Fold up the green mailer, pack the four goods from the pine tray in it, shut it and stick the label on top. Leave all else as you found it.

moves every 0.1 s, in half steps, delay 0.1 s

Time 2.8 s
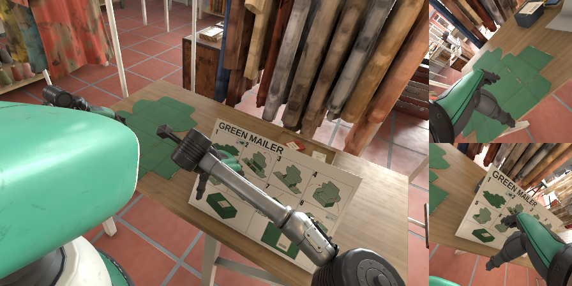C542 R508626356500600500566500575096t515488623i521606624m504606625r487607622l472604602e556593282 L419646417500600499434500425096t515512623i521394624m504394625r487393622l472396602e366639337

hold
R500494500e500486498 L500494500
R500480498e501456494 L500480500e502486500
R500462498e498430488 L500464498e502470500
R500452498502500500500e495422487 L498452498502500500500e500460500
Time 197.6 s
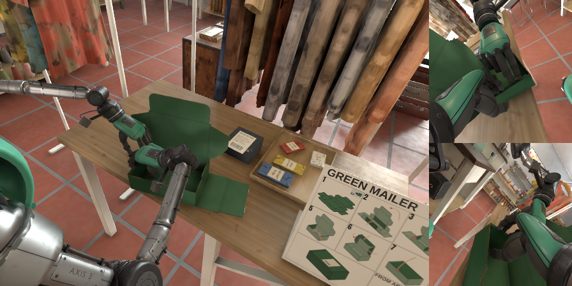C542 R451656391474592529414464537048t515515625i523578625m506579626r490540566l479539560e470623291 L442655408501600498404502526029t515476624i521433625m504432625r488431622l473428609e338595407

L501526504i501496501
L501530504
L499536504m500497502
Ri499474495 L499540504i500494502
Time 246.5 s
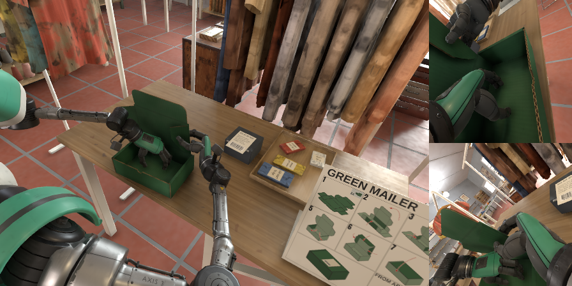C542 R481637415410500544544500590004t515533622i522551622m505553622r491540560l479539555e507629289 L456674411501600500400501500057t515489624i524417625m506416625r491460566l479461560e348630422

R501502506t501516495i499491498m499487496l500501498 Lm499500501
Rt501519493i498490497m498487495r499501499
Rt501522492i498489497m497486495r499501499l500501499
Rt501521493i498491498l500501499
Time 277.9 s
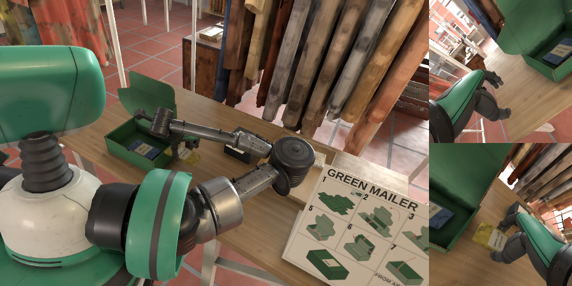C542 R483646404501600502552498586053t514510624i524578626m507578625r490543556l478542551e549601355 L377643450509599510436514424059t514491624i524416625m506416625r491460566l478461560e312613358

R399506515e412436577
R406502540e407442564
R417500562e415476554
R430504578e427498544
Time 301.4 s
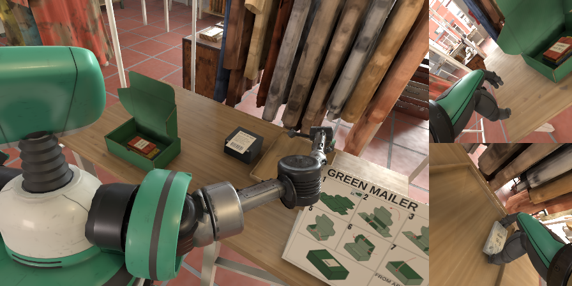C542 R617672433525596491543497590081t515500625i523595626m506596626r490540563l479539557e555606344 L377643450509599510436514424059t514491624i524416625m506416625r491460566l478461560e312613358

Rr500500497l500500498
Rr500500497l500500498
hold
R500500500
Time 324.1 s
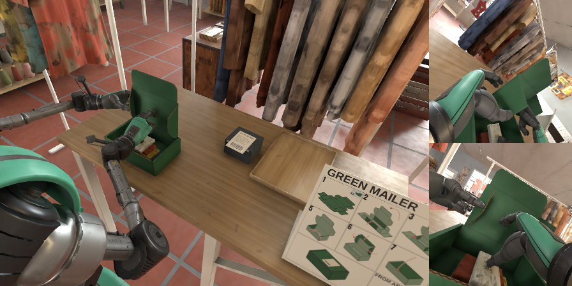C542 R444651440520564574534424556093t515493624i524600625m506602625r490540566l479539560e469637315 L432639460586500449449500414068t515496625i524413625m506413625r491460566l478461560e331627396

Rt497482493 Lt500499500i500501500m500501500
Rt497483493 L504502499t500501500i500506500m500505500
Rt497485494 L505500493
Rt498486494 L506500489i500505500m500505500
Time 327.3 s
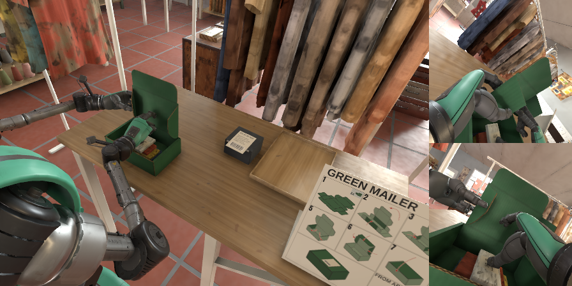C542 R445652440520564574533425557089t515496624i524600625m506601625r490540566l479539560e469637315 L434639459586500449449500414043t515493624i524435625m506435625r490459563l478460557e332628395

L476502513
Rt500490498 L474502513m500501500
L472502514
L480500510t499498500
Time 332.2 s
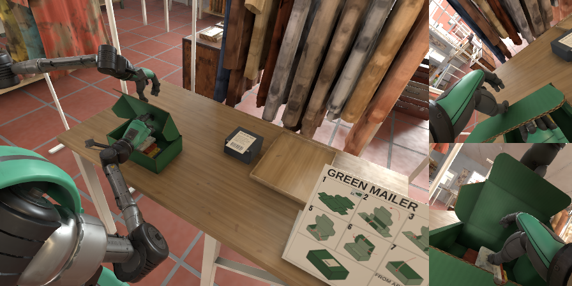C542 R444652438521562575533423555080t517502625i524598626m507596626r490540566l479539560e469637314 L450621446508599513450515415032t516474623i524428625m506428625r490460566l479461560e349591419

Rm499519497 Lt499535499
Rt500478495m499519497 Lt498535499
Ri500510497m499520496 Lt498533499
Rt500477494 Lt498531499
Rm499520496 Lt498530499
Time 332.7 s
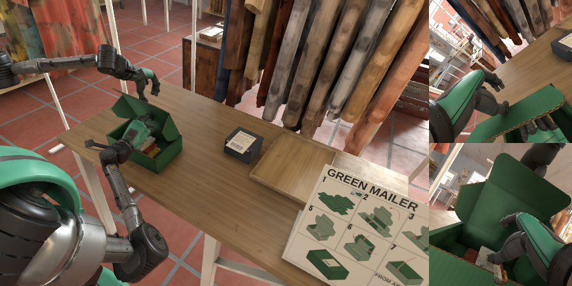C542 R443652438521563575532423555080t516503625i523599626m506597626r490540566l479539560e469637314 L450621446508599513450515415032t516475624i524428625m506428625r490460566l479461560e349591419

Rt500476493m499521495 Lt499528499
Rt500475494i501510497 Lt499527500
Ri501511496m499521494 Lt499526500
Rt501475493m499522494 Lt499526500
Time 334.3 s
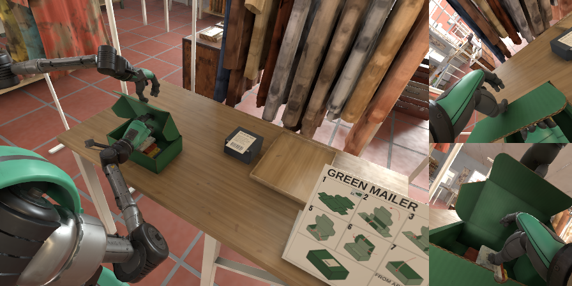C542 R443653438520564574533424556082t517504624i524601625m506600626r490540566l479539560e469637314 L450622446507599513450514415028t517470621i524428625m506428625r490460566l479461560e349591419

Rt500478495 L514486518480500512500t501530501
Rt501477495i501507498 L517478521480500512500t501526500
Ri501504499 L517470521485500507500t500522499i500496500m500496500
Ri501500500m499515496 L515466521500500500500t500514499
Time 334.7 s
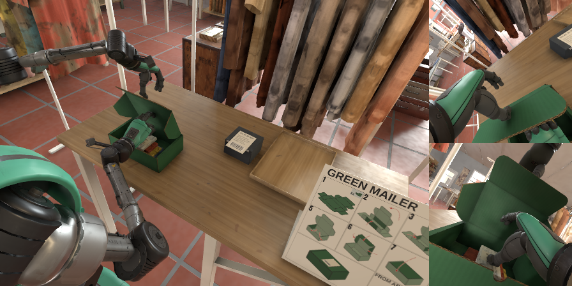C542 R444652439521564574533424556091t518501624i525607623m506607624r490540566l479539560e469637315 L452618449499600500450499413056t518490622i524419625m506419625r490460566l479461560e356587419

Rt499482496i500498501m499512497 L513460522513500491500t500509499
Ri499494502m499509498 L511458522523500485500t499505499
R504508501498500500500t497493499i498492502m500495502 L508458531525500481500
R505504503496500501500t496496500i499493501m501489503 L504466548519502474500
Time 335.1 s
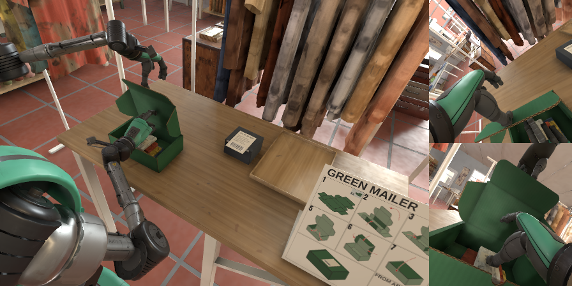C542 R445652440520564574533424556096t519497624i525604624m506615622r490540566l479539560e469637315 L455609454506599511450512414069t517499621i524416625m506416625r490460566l479461560e357584419

R505498505496500501500t496497500m501488503 L497478564509506465500t498496501e452510504
R507492505496500501500i500499500m500492501 L484492573498510462500t498491503
R505490505t497496500i500503501m500497501 L470498572488510460500t499491503
R504490507502500498500t499496500m500499500 L455502558480510461500
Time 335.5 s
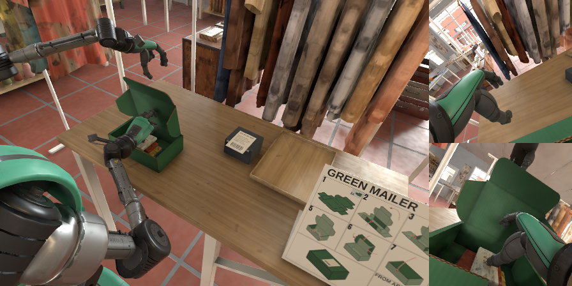C542 R446651441520567572534427559090t515495624i524599625m506602625r490540566l479539560e469637316 L454605468531594513452528417064t515494623i524416625m506416625r490460566l479461560e348586420

R504492507505500497500t500498500 L444502546474512464500t500498501
R504494509507498496500 L441504539472512465500
R504496509509498494500 L442508536470512465500
R504498509509500494500 L444514534470512465500
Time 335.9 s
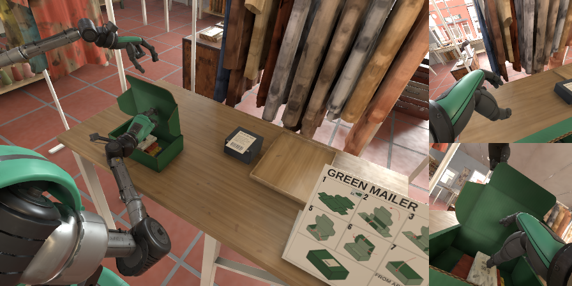C542 R446649443521563575532423556093t515492624i524600626m506600625r490540566l479539560e470636317 L443605477556583493452525416060t515491624i524416625m506416625r490460566l479461560e335591418

R504504507m500502500 L448522525470510465500t500503500i500497500m500497500
R503512505 L451534510469508468500
R502518502 L454548495467506468500
R500520500498500502500e501498504 L460560482467506468500
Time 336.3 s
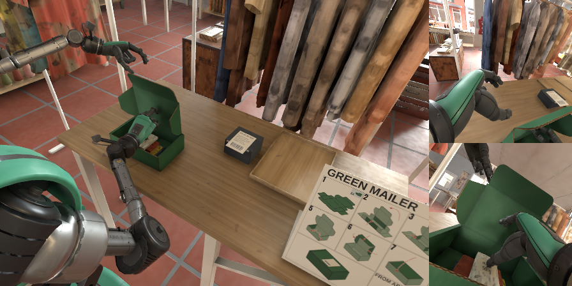C542 R447650444522560577530421553093t515493624i524600626m506601625r490540566l479539560e469636318 L434609481571565474451519415065t515493625i524414625m506414625r490460566l479461560e328598414

R502524502 L463570477465506470500
Rt500495498 L465574477465506470500
Rt500492498m500499500 L467576476465506468500
Rt500489497 L465576477465506468500e499552464
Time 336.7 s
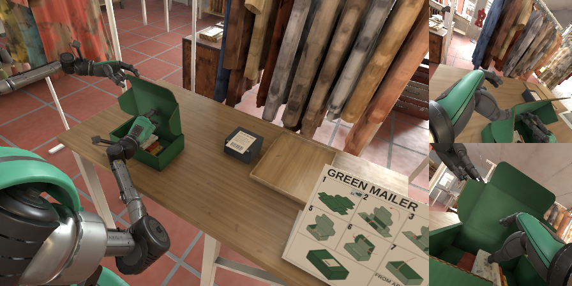C542 R447652444521561576531422554085t515500626i524600626m506602625r490540566l479539560e469636318 L424624474583535457452508413066t515494624i524413625m506413625r490460566l479461560e323610407

Rt499487497 L469562478470504473500e502540471
Rt499485496 L483532489483502487500
Rt499484496m500501500 L498510498
Rt499483495
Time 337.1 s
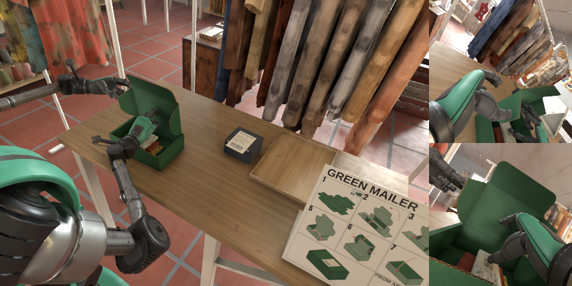C542 R447652444521561576531422554085t516500626i524600626m506601625r490540566l479539560e469635318 L419633470586514451451500413066t515494624i524413625m506413625r490460566l479461560e323619401

R502516502t499481495
Rt499480494
Rt499479494
R502520502t499478493m500502500 L505512503497500495500
R502522502t499477492 L509524504493500487500
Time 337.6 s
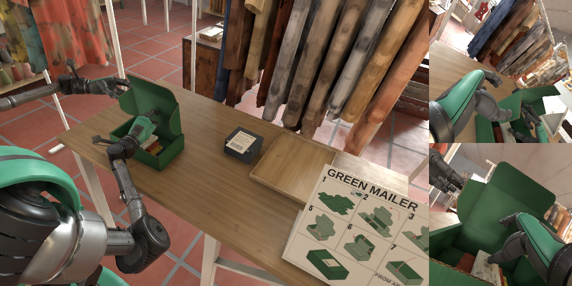C542 R447651444521561577531422554086t515499626i524600626m506600625r490540566l479539560e469635318 L419633470586514451450500413066t515494624i524413625m506413625r490460566l479461560e324619401

R504526501t499476492 L511530504491500486500
R504528501498500498500t499474490i500503499m500504500 L513530503491500487500
Rt500471489i500506498m500508500 L522522498494500491500
R507526505496500501500t500469488m500508500 L534512487497500495500
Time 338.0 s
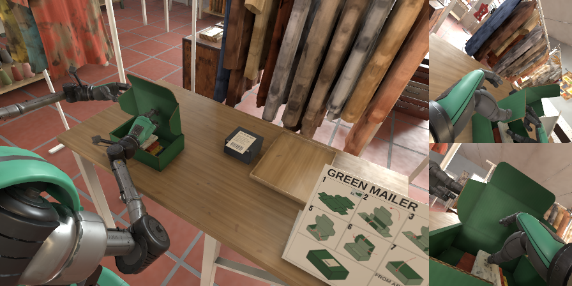C542 R447652444521561577531422554086t515499626i524600626m506601625r490540566l479539560e469635318 L421638470587503450450500413066t515494624i524413625m506413625r490460566l479461560e331623400

R507524505t500469488m500508499 L541506483
R507524505t501468487m500507499 L545504483t500498500i500502500m500502500
R507524505498500500500t501468486 L546502484t499495500i500505500m500505500
R505524503496500501500t501467485 L540502488i500505500
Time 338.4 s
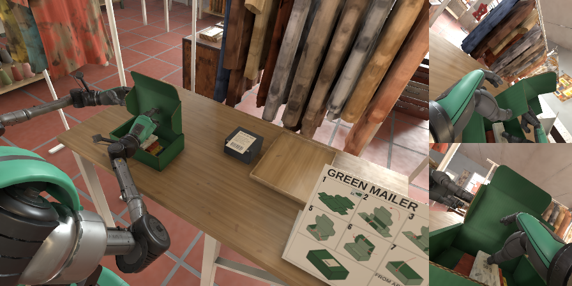C542 R447651445520562576532423555094t516497625i524604625m506606626r490540566l479539560e469635318 L429639466587500450450501413065t516494624i524413625m506413625r490460566l479461560e334625399

R504526501t500468485 L531502490t499495500i500505500m500505500
Rt499467484 L516502491t500496500i500505500m500505500
Rt499467484 L508500490t500502500i500505500m500505500
Rt498466483 L506500491t500503500i500505500m500505500
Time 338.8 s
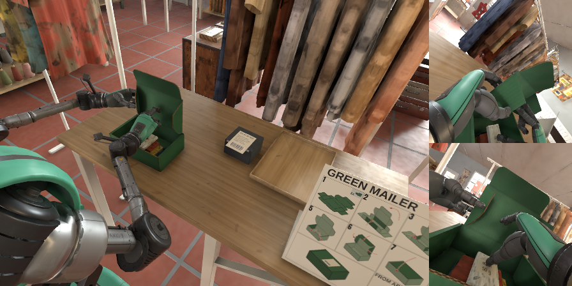C542 R448651445520563575532423556096t517494625i524604625m506607626r490540566l479539560e469635319 L435640464587500450450500413053t515487624i523420625m506420625r490460566l479461560e337627398

L507500493i500505500m500505500
Rt497467483m499503499 L507502493i500505500m500505500
L509502492i501500500m500505500
Rt498466482m500503499 L509502494t500495500i500502500m500501500
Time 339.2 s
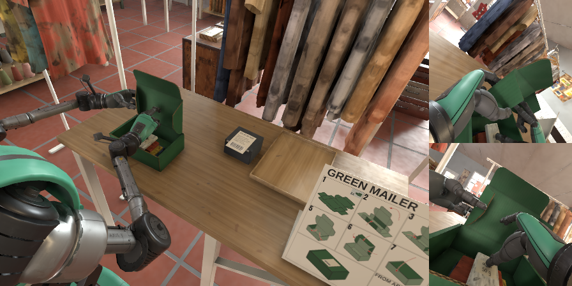C542 R448651445520562575532423555096t516492624i524604625m506607625r490540566l479539560e469635319 L436639462587501451451501413050t515490624i524425625m506426625r490460566l479461560e335627397

L511502496t501481498i499508499m500507498r500500498l500500498
Rt498466481 L512502498t502468494i498515497m500513495r500500497
L512500500t503467491i498518495m500517493r500500497l501500497
Rt498467482 L512500500t502480494i498517495m499516494r500500497
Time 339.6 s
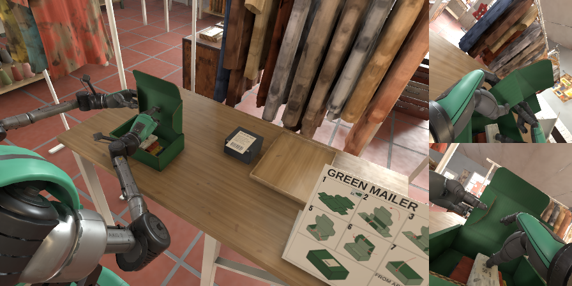C542 R448650446520562576532423555096t516492624i524604625m506606625r490540566l479539560e469635319 L436639462587501451451501413031t516475623i523429625m506429625r490460564l479461558e336627397

L512502498t501485495i498521494m499520493r500500497l501499497
Rt498469483 L510502498i498519495m499518494r500499497
Rt498469484m500506500 L510502498t500489496i498517495m500517494r500499497l500500498
Rt498470484m500507500 L510502498t501488496i498516495m500516494l500500498
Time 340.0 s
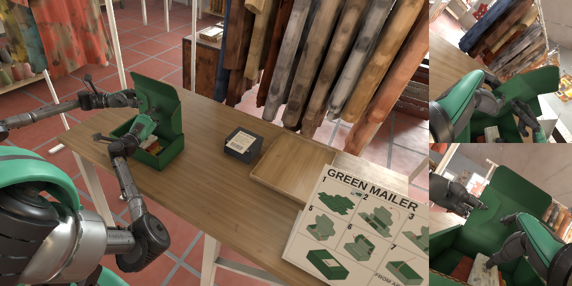C542 R447650445520562576532422554096t516490624i524604625m506604625r490540566l479539560e469635319 L437639463587501451451501413004t516458619i523440623m506439622r490460559l479461555e337627398

Rt498470485 L510504498t501486495i498516495m499516494r499499498l500499498
Rt498471485m501508500 L510502500t501485494i498516494
L512502500m499515493r500499499l500499499
Lr500498499l500499499
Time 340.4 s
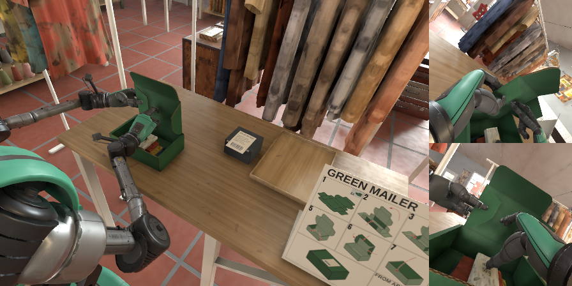C542 R447650445520562576532423555096t515490623i524604625m506605625r490540566l479539560e469635319 L438639464587500451451501413002t515461621i521444624m504444623r490459557l479459552e338627398

Rt498472486m501508499 L512504498
Rt498472485 L514502499
Rt498471485
hold
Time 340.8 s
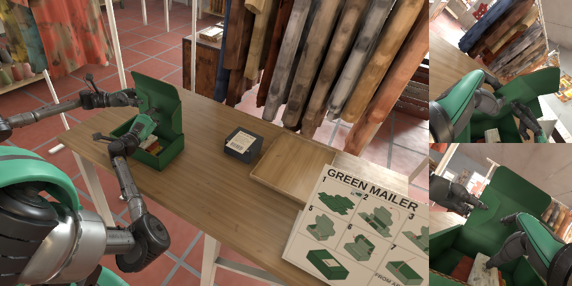C542 R447650445520563575532423555096t516490624i524604625m506606626r490540566l479539560e469635319 L438639465587500451451500413002t516462621i522445624m509445623r490457556l478458551e339626399

hold
Rt498471485
hold
Rt498472485
Rm502508498
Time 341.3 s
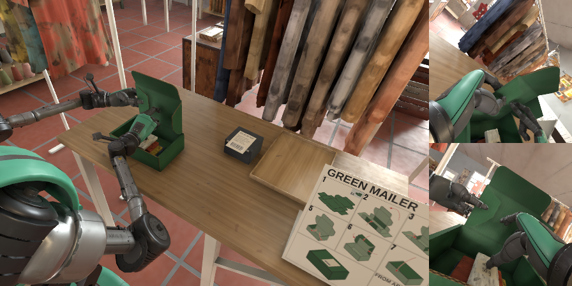C542 R447650445520563575532424556096t515490624i524604625m506606626r490540566l479539560e469635319 L438639465587500451451500413002t516462621i522445624m509445623r490457556l478458551e340626399

Li499513494m496514492
Lt500485495i499511495m496513493
L509504494t500494498i500505498m498505498
L507504494t500501500i499500500m502500500e492500500
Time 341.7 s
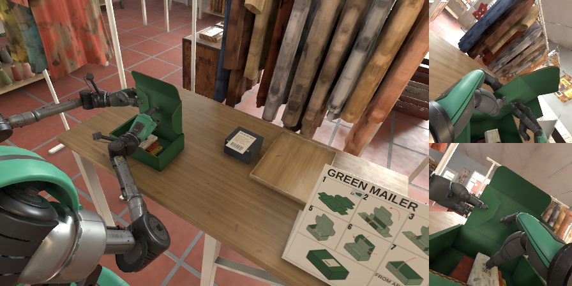C542 R447650445520563575533424556096t515490624i524604625m506606625r490540566l479539560e469635319 L438639465587500451451500413002t516462621i522445624m508445623r490457556l478458551e340626399

Rt498471485 L505504493i499499500m501499500e490500500
Rt498471484 L503502495t500502500i499499500m501499500
Rt498470484 L498502498t500502500i500499499m501499499
L494502499t500505500i500497499m501497499
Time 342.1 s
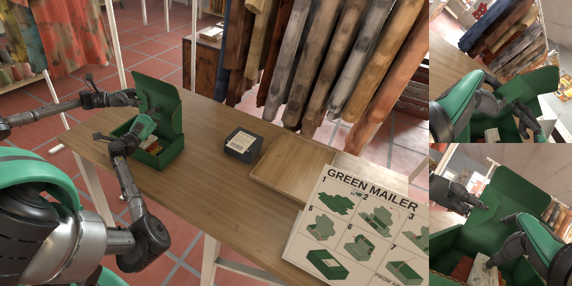C542 R447650445520563575533424556096t516490624i524604625m507606625r490540566l479539560e469635319 L438639464587501451451501413007t516464621i522442624m509442624r490457556l478458551e338626399

L489502504t500514502i500488500m501487500r500501502l500502504
L482502510t499519502i501485500m500484500r500502506l500501503
Rt497470484 L474502513t499519502i501485500m497487500r500502504l501502504
Rm500503499 L471502516i501497500m498498501r500501506l501502503
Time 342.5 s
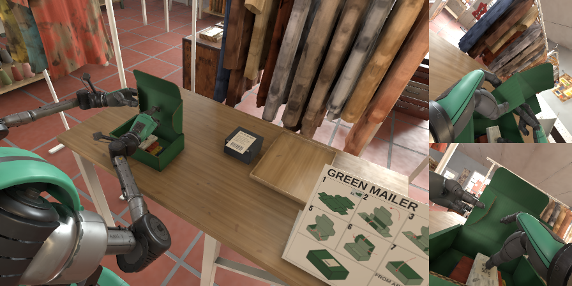C542 R448650445520563575532424556096t516489623i524604625m508611625r490540566l479539560e469635319 L434639465587500450450501413039t515481623i523427625m510426624r490459560l478460554e337626399

Rt497471484m500501500 L465496519501500504500t500506501i500497501m498497501r500501505l501501503
Rt497471484m499500500 L460486523504498509500t500506501i500493501m499492501
L459468529512498518500t500503500r500500502l500500502
Rm499499500 L464450534520498527500t500501500r500500501
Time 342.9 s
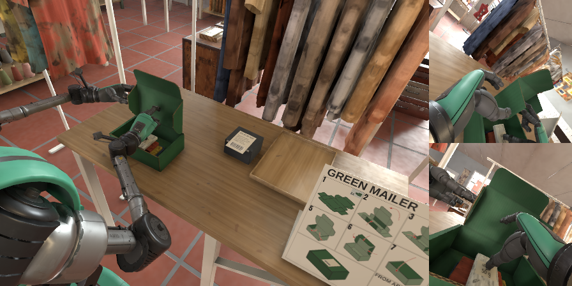C542 R448650445519563575532424556096t516488623i524604625m507611624r490540566l479539560e470635319 L426637468587506451451500413058t515491625i523419626m507419625r490460565l479461558e331624399

Rt497472485m499498501 L489438535526498529500l500500501
Rt497473485 L519432533531498530500e483436538
Rt497473486m499497501 L535430532531496530500
Rt497474486 L537432531533494530500
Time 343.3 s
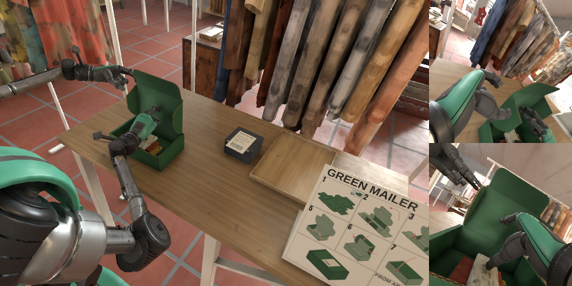C542 R447650445520563575532424556096t515488623i524604625m506609625r490540566l479539560e469635319 L424625474584531456452506413060t515491624i523416625m507416625r490460566l478462559e324613406

R504534499 L536434527533494530500
Rt496475487m500499500 L536436525533494530500
L540446516531494532500
L546458505531492532500
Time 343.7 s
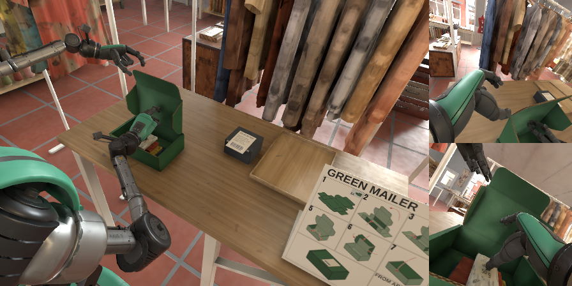C542 R448650445519563575532424556096t515488623i524604625m506607625r490540566l479539560e469635319 L432611480575559470452517414060t515491624i523416625m507416625r490460566l478461559e327600413

L551472490531490532500
L554486477529490533500
Rt495476487 L555492470527488533500
Rt496475487 L557496470527488533500
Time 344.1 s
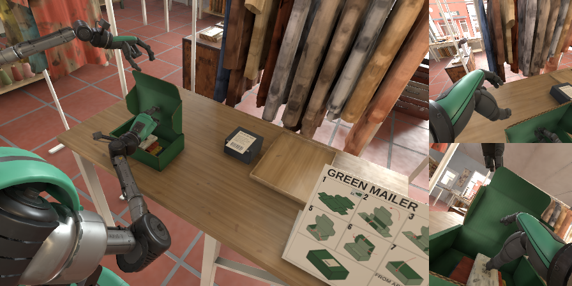C542 R447650445519563575532424556096t515488623i524604625m506606625r490540566l479539560e470635319 L443605477556582492452525416060t515491624i523416625m507416625r490460566l478461559e332591417

L559498468527488533500e555474511
L556498464527488533500
Rt497476487 L549496461525488532500
Rt498476487 L542498457521488532500t500499500
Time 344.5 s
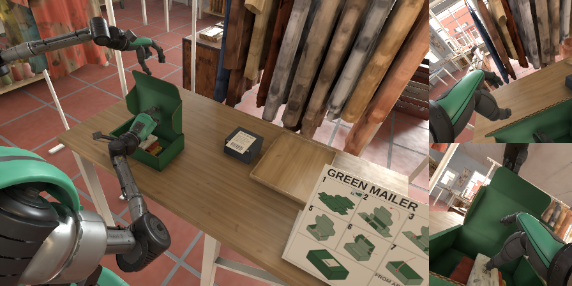C542 R447650445519563575533424556096t515488623i524604625m506606625r490540566l479539560e469635319 L454604470534593514453530417060t515491624i523416625m507416625r490460566l478461559e343586420

L528502456516490527500
L511506455510492520500
Rm500502500 L495514456503496514500
Rt497475487 L484522460
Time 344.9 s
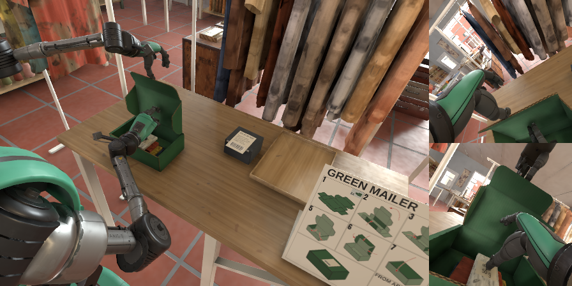C542 R447650445519563575532424556096t515488623i524604625m506605625r490540566l479539560e469635319 L458603461517595526453531417059t514489624i523416625m507416625r490460566l478461559e354583420

L481530465495500505500t501503500e480504502
L482532471493500504500
Rm500504500 L491524484495500503500t501506500
Rt498473486m500506500 L500516498t502507500
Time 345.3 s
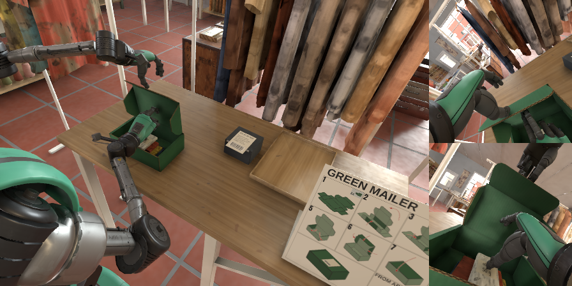C542 R447650444520562576532423555096t515490623i524604625m507603625r490540566l479539560e469635319 L453608451514596524453527416055t514486624i523416625m507416625r490460566l478461559e350584420

Lt501509500
Rm499508499 Lt501510500
Ri500503499m499509499 Lt502511500
Rm499510499 Lt502511500
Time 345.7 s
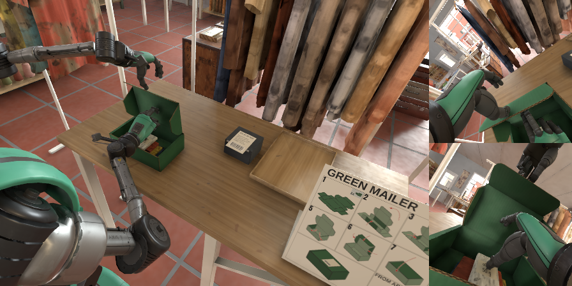C542 R447650444520562576532422555096t515489623i524604625m507602625r490540566l479539560e469635319 L453609451513596523453527416055t515486624i523416625m507416625r490460566l478461559e350584420

Rt498474487m499511500 Lt502512500
Ri500503499m499511499 Lt502512500
Rt499474487m500512499 Lt502513500
Ri500503499 Lt502513500
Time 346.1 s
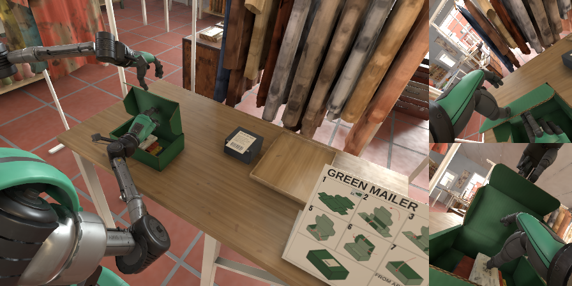C542 R447650444520562576532423555096t514490624i523605624m506603625r490540566l479539560e469635318 L453609451513596524453527416057t515488624i523416625m507416625r490460566l478461559e350584420

Rt499474488m500513499
Rm500514498 Lt501512499
Rt499475488
Rt500474488i501501500m499514498
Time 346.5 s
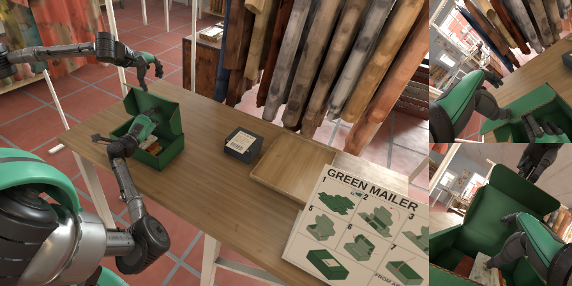C542 R447650444520562576532423555096t515491624i524607624m506604626r490540566l479539560e469635318 L453609451513596524453527416060t516491624i523416625m507416625r490460566l478461559e350584420

Rm499515498
Rm499515497
Rm499516497
Ri499499501
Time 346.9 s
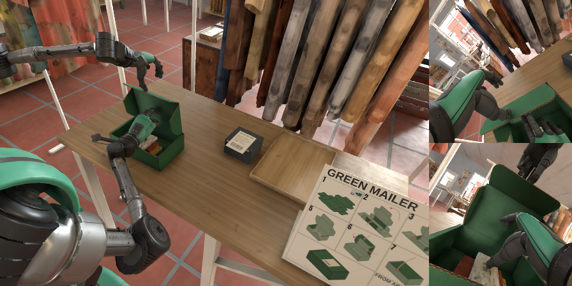C542 R447650444520562576532423555096t515491624i524608624m506604626r490540566l479539560e469635318 L453609451513596524453527416061t516492624i523416625m507416625r490460566l478461559e350584420

Rm499517497
Rm499517496 Lt500509500
Rm499517496
Rm499518496
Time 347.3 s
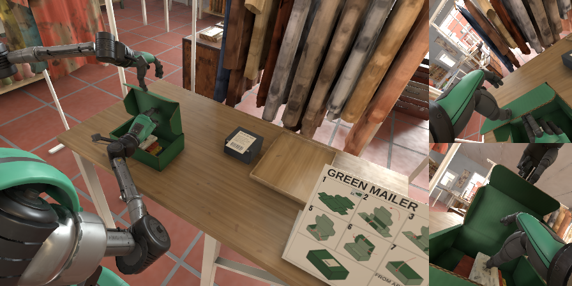C542 R447650444520562576532423555096t515491624i523605625m506604626r490540566l479539560e469635318 L453609451513596524453527416061t516492625i523416625m507416625r490460566l478461559e350584420

Rt500473487 Lt499508499
Rm499518496 Lt499507499
hold
Rm499519495 Lt499507499
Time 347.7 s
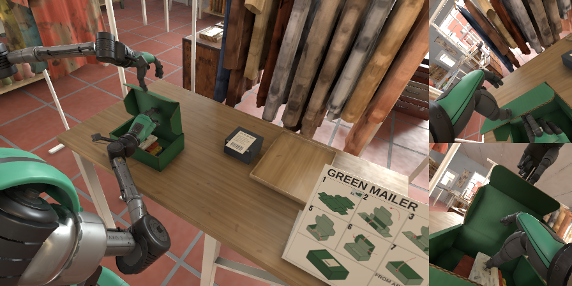C542 R447650444520563575532423556096t515491624i523605625m506605626r490540566l479539560e469635318 L453609451513596523453527416061t516491624i523416625m507416625r490460566l478461559e350584420

hold
Lt499507499
Rm499519495 Lt499507500
Rm499519495 L501508504t499507500
L500520498495500503500t499507500
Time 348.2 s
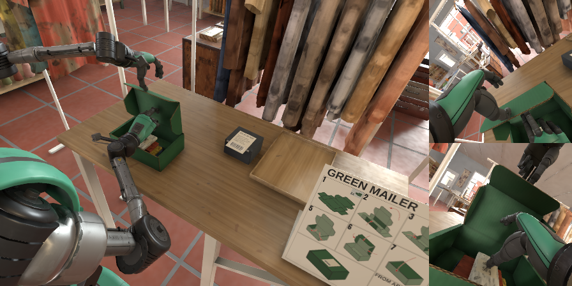C542 R447650444520563575532423556096t515491624i523605625m506605626r490540566l479539560e469635318 L453609451513596523453527416059t515490624i523416625m507416625r490460566l478461559e350584420

Rm499520495 L496532493491500504500
Rt500473486 L496540493489502506500
Rt500472486 L499544496487502507500t500504500
Rm499519494 L503544504482500510500i500501500m500501500
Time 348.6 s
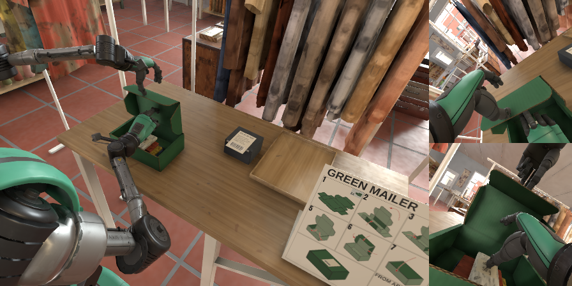C542 R447650444519563575532424556096t515492624i523605625m506606626r490540566l479539560e469635318 L452613448510598519452521415059t515490624i523416625m507416625r490460566l478461559e350585420

Rt499473486 L506542511478500513500t500501500
Rm500504498 L507538515478500513500t500498500
Rt498476487m500501499 L507544515477500515500t500497500
Rm500499501 L505542513480500512500
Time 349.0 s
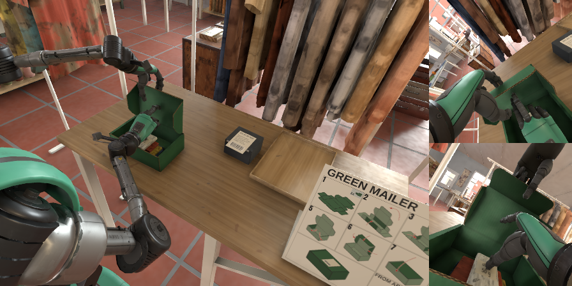C542 R447650445520563575532424556096t516489623i523605625m506619622r490540566l479539560e470635319 L452619449504600506451507413064t515492624i523414625m507414625r490460566l478461559e353586420

Rt498476488m500497502 L502544508i501503500m499502502
Rt498477488m500495502 L501542506i501503500m499500504
Rt497478489m499493502 Lm500499505
Rm499491502 L499540506489500506500i500502500m500497506r500500501
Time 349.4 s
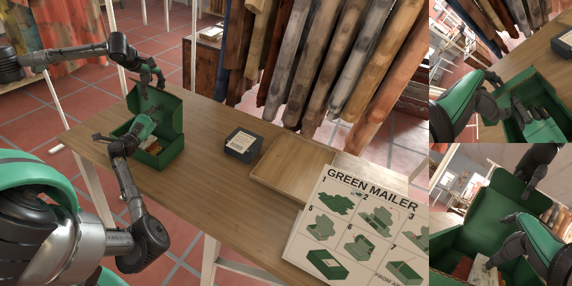C542 R447650444520562576532423555096t516489623i523605625m506617623r490540566l479539560e469635319 L453619450501600502451502413057t515490624i524416625m506420621r490460566l478461559e356586419

Rt497479490m500493502 Li499500500m500494507
Rm500495502 L499540506m500491507
Rt498479490m500497501 Li500499500m501485508
Lm501481509
